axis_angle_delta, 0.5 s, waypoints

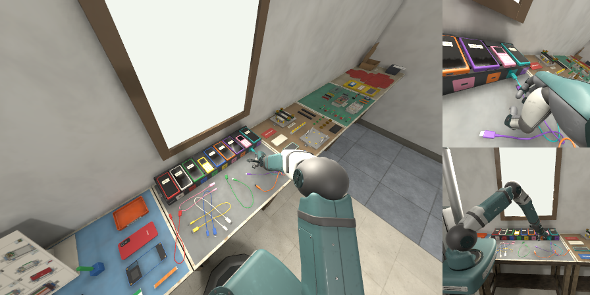R 465 513 64, -13 23 -97, 86 51 1, 11, tips 17 28 107, 18 66 108, 6 43 73. Base. Head 52 50. Camera -12 234 825, 40 51 -77, 79 -62 0

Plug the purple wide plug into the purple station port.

position: 6.1 2.8 0.4; rotation: 0.60 0.23 -0.77 19.5; gripper: 1.5; thumb: 0.0 -0.2 -0.1; index: 0.0 0.2 0.0; middle: 0.0 0.0 0.1
base: 0.0 0.0 0.0
